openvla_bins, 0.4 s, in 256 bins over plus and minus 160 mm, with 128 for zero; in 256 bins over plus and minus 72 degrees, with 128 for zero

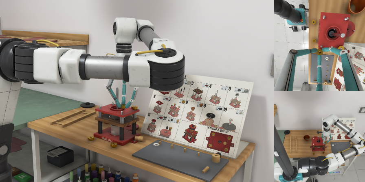R -53 54 1125, -3 98 22, 88 -8 47, 19, tips 0 -15 198, 15 8 199, -13 8 199. Base. Camera 471, 2 -97 -22

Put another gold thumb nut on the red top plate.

125 128 136 129 78 116 6 128 128 128 128 128 128 128 128 128 128 128 128
